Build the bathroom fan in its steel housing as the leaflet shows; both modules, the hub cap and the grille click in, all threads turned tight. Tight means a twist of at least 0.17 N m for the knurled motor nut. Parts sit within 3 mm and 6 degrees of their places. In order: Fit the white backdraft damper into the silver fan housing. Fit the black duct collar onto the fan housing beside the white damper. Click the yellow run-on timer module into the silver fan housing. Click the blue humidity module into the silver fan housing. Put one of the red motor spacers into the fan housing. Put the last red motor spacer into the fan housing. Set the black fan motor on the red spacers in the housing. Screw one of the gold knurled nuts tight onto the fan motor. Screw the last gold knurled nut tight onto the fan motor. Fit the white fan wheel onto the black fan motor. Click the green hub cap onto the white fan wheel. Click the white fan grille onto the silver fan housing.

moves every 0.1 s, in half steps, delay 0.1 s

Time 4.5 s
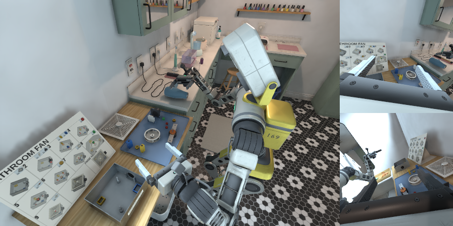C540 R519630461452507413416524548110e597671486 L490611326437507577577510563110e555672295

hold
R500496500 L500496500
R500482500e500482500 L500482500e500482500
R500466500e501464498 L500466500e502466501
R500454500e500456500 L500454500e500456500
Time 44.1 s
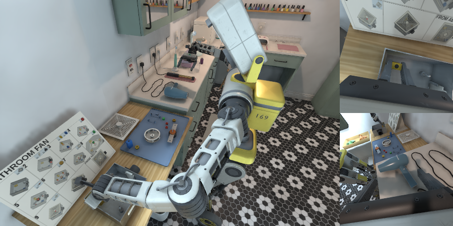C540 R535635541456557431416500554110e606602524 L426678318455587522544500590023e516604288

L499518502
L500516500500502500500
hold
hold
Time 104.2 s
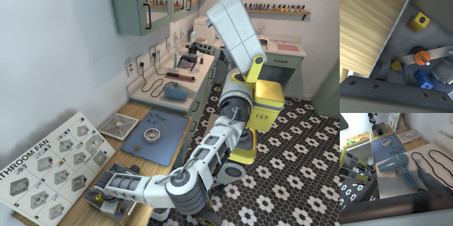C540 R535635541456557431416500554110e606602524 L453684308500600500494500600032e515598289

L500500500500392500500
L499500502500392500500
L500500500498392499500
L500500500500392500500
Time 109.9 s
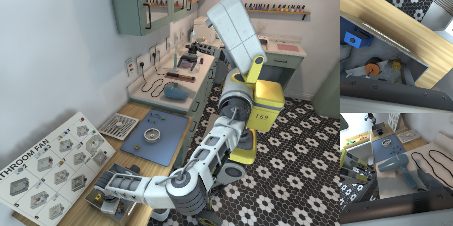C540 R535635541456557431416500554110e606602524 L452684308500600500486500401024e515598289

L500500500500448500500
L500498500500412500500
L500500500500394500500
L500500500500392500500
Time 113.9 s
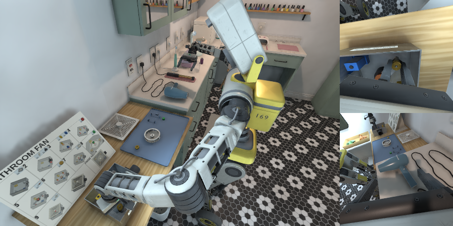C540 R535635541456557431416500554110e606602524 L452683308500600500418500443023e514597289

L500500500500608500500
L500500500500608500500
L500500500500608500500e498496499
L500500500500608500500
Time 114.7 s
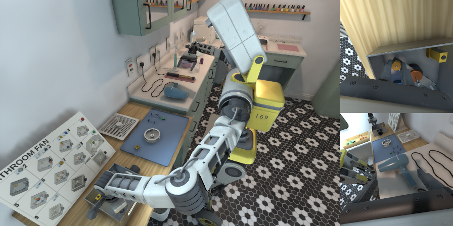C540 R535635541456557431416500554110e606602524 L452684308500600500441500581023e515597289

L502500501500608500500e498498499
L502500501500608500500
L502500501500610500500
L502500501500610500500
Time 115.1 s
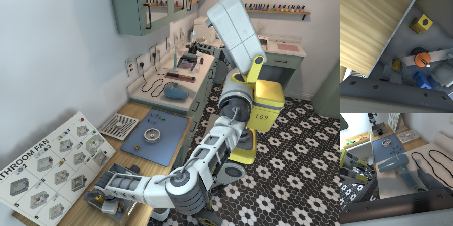C540 R535635541456557431416500554110e606602524 L452684308500600500530500595023e515598289

L502500501498608499500
L502502501498608499500e497498501
L502502501500608500500
L500502500500608500500
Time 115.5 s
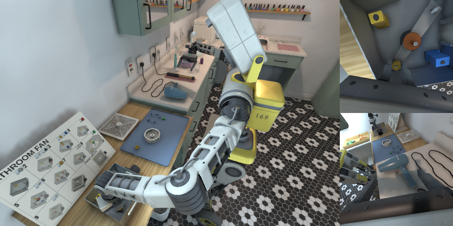C540 R535634541456557431416500554110e606602524 L452684308500600500590500543023e515598289

L500502500500610500500
L500502500500610500500
L500502500500608500500e496496500
L500502500500608500500
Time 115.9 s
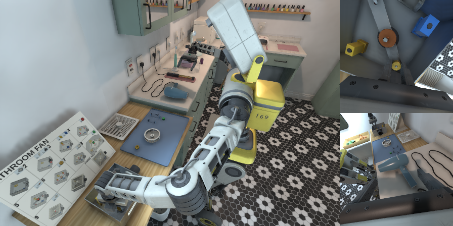C540 R535635541456557431416500554110e606602524 L452684308500600500596500472023e515598288

L500502500500608500500
L500502500500608500500
L500502500498608499500
L500502500498610499500
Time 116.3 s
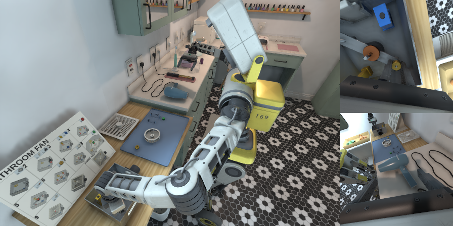C540 R535635541456557431416500554110e606602524 L452684308500600500535500406023e515598289

L500502500500602500500
L500502500500562500500
L500502500500522500500
hold
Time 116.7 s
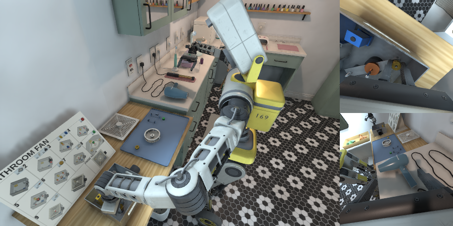C540 R535635541456557431416500554110e606602524 L452684308500600500487500401023e515598288

hold
L500502500500496500510
L500502500500484500509
L500500500500448500500e496494500
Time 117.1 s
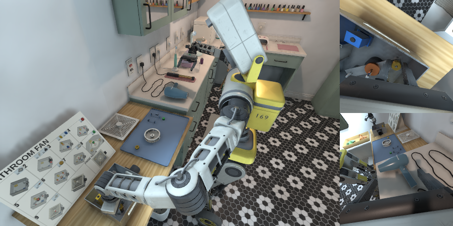C540 R535635541456557431416500554110e606602524 L453684308500600500491500400032e515598288

L500498500500412500500
L499498502500394500500
L500500500500392500500
L498500499500392500500
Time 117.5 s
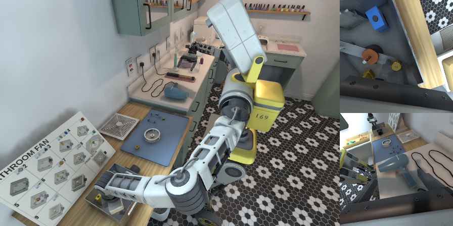C540 R535635541456557431416500554110e606602524 L453684308500600500561500420032e515598289

L500500500500392500500
L500500500500392500500
L500500500500392500500e498492499
L500500500500392500500
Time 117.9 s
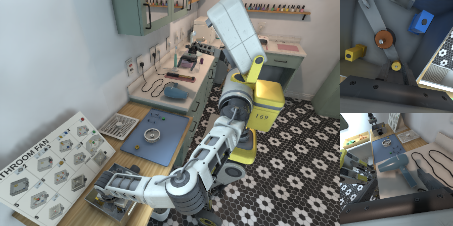C540 R535634541456557431416500554110e606602524 L453684308500600500600500490032e514597289

L499498502500392500500
L501500498500392500500
L501500498499392502500
L500500500500392500500
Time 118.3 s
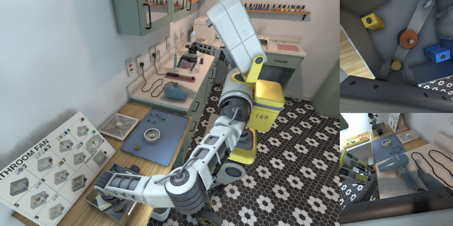C540 R535635541456557431416500554110e606602524 L453684308500600500575500567032e515597289

L499500502500392500500
L500500500500392500500
L500500500500394500500e498494499
L500500500500394500500
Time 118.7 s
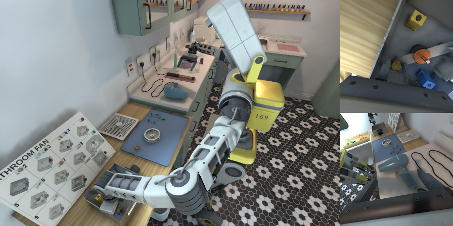C540 R535635541456557431416500554110e606602524 L453684308500600500502500600032e515597289

L499498502500392500500
L501500498500392500500
L500500500500392500500
L500500500500392500500
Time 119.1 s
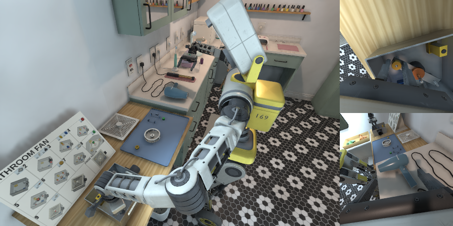C540 R535635541456557431416500554110e606602524 L452684308500600500436500577032e515597289

L500500500500392500500e498496499
L500500500500392500500
L499500502500392500500
L500500500500392500500
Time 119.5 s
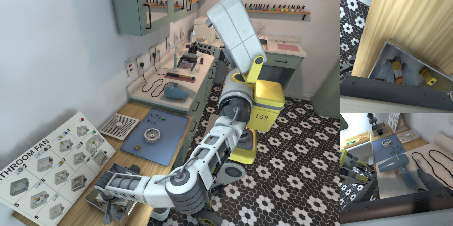C540 R535635541456557431416500554110e606602524 L452683308500600500400500505032e515597289

L500500500500392500500
L500500500500392500500e498494499
L500500500500400500500
L500498500500438500500
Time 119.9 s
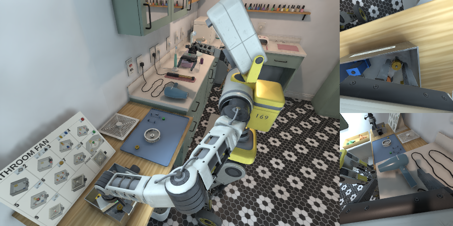C540 R535634541456557431416500554110e606602524 L452683309499600500434499425032e514597289

L501500498
hold
L500500500500500500493
hold
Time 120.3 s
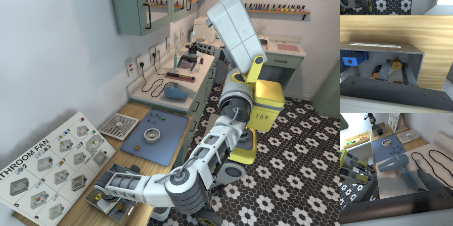C540 R535635541456557431416500554110e606602524 L452683308500600500442499419030e514597289

hold
L500500500500500500493
hold
hold
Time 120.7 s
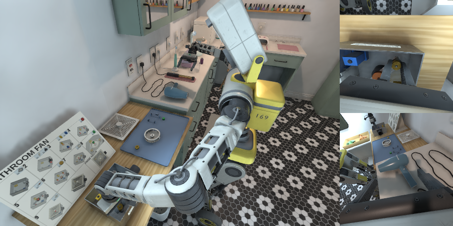C540 R535635541456557431416500554110e606602524 L453683308500600500442500419023e514597289

hold
L500500500500500500493
L500500500500500500504
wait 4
L500500500500546500500
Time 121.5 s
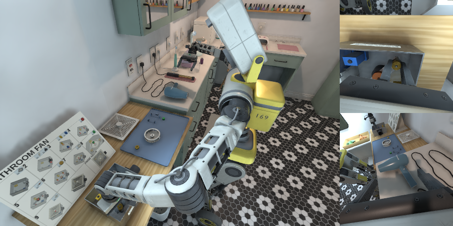C540 R535635541456557431416500554110e606602524 L453683308500600500442500419023e514597289

L500500500500592500500
L500500500500608500500
L500500500500608500500
L500500500500608500500
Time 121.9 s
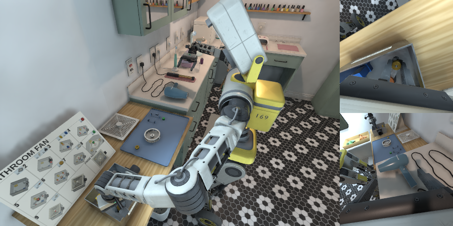C540 R535635541456557431416500554110e606602524 L452683308500600500404500471023e515597289

L500500500500608500500e496496500
L500500500500608500500
L500500500500610500500
L500500500498610499500
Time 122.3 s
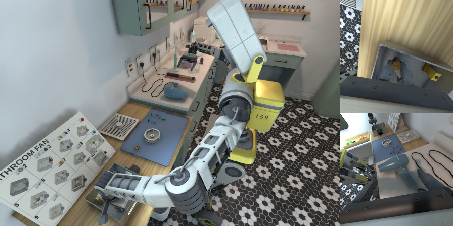C540 R535635541456557431416500554110e606602524 L452683308500600500414500550023e515597289

L500500500498608499500
L500500500500608500500
L500502500500608500500
L500502500500608500500e498496499
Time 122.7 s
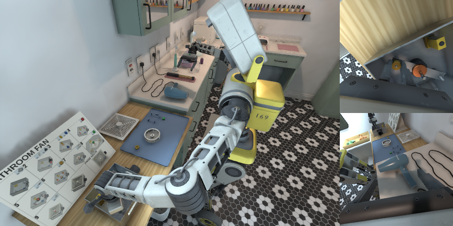C540 R535635541456557431416500554110e606602524 L452683308500600500469500595023e515598289

L500502500500610500500
L500502500500610500500
L500502500500608500500
L500502500500608500500
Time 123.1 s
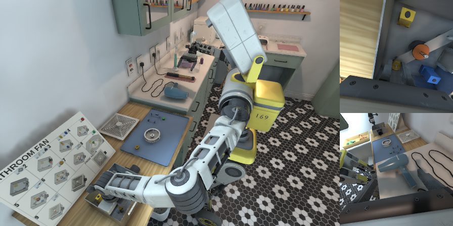C540 R535635541456557431416500554110e606602524 L452684308500600500549500587023e515597289

L500502500500608500500
L500502500500608500500
L500502500500610500500e496494500
L500502500500610500500
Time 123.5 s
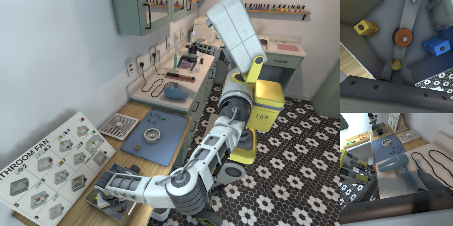C540 R535635541456557431416500554110e606602524 L452684308500600500597500523023e515598288

L500502500500608500500
L500502500500608500500
L500502500500608500500
L500502500500608500500
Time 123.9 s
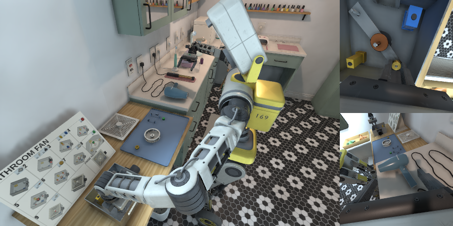C540 R535635541456557431416500554110e606602524 L453684308500600500577500436023e515598289

L500502500500610500500
L500502500500610500500
L500502500500600500500
L500502500500562500500e496492500
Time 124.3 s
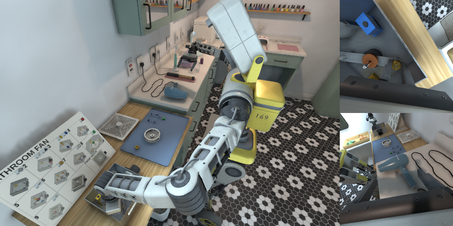C540 R535635541456557431416500554110e606602524 L453684308500600500505500400023e515598289

L500502500500522500500
hold
hold
L500502500500496500510
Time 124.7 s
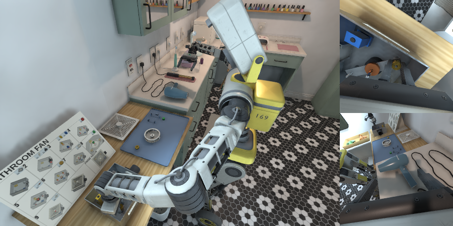C540 R535635541456557431416500554110e606602524 L453684308500600500486500401023e514597289

L500502500500486500509
L500500500500448500500
L500498500499410502500
L500500500500396500500
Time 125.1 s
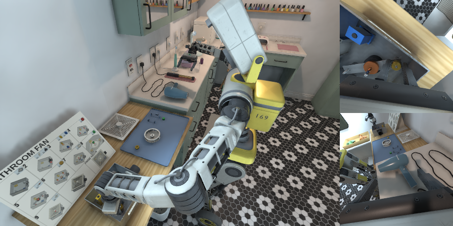C540 R535635541456557431416500554110e606602524 L453684308500600500505500400032e514597289

L500500500500394500500
L500500500500392500500
L500500500500392500500
L498500499500392500500
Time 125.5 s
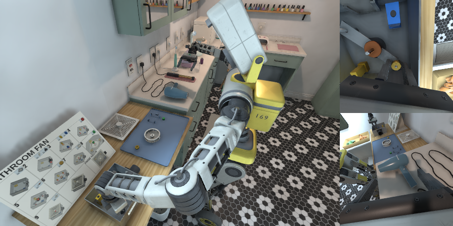C540 R535635541456557431416500554110e606602524 L453684308500600500582500442032e515598289

L500500500500394500500
L500500500500394500500e498494499
L500498500500392500500
L499498502500392500500
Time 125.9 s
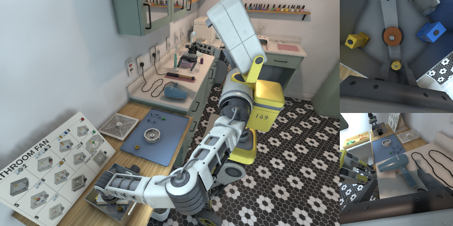C540 R535635541456557431416500554110e606602524 L453684308500600500600500510032e515598289

L500500500500392500500
L500500500499392502500
L500500500500394500500
L500500500500394500500e496492500
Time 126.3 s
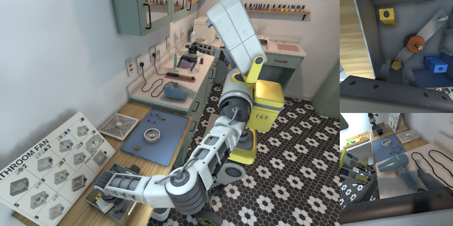C540 R535635541456557431416500554110e606602524 L453684308500600500552500585032e515598289

L500500500500392500500
L499500502500392500500
L500500500500392500500
L500500500500394500500
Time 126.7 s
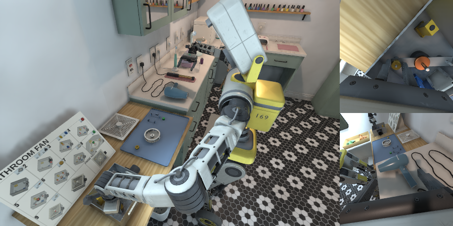C540 R535635541456557431416500554110e606602524 L453684308500600500483500599032e514597289

L501500498500394500500
L501500498500392500500
L500500500500400500500
L499500502500438500500
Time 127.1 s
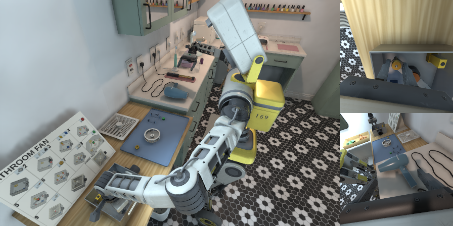C540 R535635541456557431416500554110e606602524 L453684308500600500412500547032e515597289

L500500500500478500500
hold
L500500500500500500493
hold
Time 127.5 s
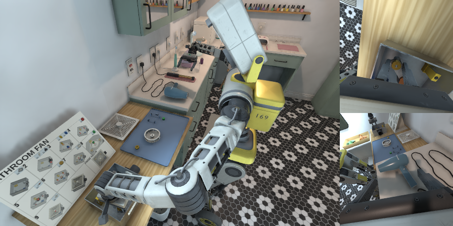C540 R535635541456557431416500554110e606602524 L452684308500600500405500530032e515597289

L500500500500502500493
hold
hold
hold
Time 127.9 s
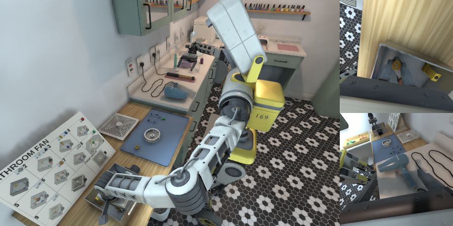C540 R535635541456557431416500554110e606602524 L452684308500600500405500531024e515597289

L500500500500546500493
L500500500500592500504e498494499
L500500500500606500500
L500500500500608500500
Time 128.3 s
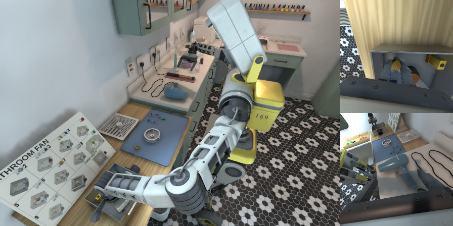C540 R535635541456557431416500554110e606602524 L452684308500600500434500575024e514597289

L500500500500610500500
L500500500500608500500
L500500500500608500500
L500500500500610500500
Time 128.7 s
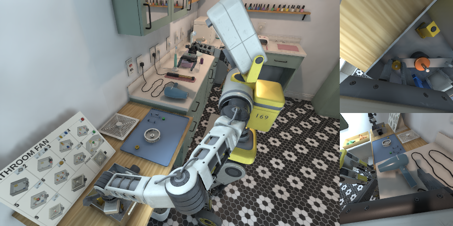C540 R535635541456557431416500554110e606602524 L452684308500600500511500599024e515598289

L500500500500610500500e498496499
L500500500499608502500
L500500500499608502500
L500500500500608500500
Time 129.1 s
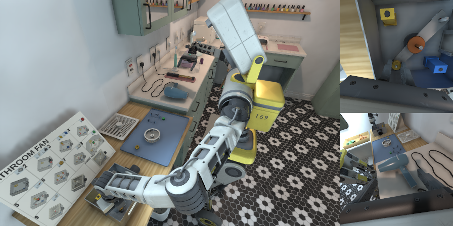C540 R535635541456557431416500554110e606602524 L452684308500600500581500559024e515598289

L500500500500608500500
L500500500500610500500
L500500500500610500500e496494500
L500500500500602500500
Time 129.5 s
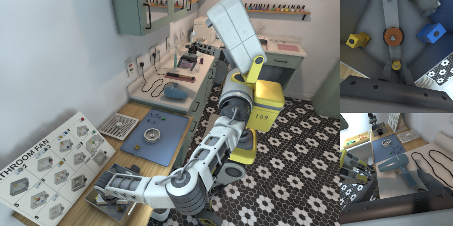C540 R535634541456557431416500554110e606602524 L452684308500600500598500481024e515597289

L500500500500566500500
L500500500498524499504
hold
L500500500500500500500
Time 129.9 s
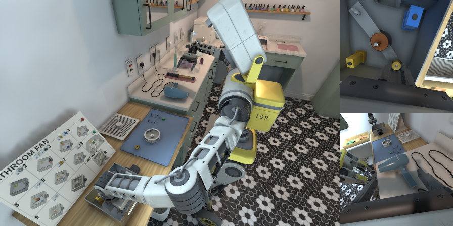C540 R535635541456557431416500554110e606602524 L452684308500600500589500454024e514597289

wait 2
L500500500500544500500
L500500500500582500500
L500500500500560500500
L500502500500522500500
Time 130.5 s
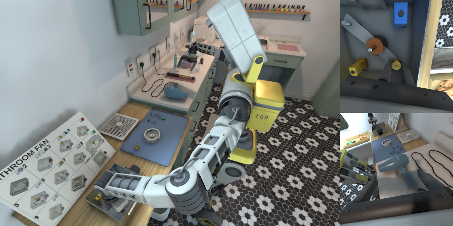C540 R535635541456557431416500554110e606602524 L452684308500600500567500426024e515598289

hold
L502502501500502500504
hold
hold
L500502500500544500500
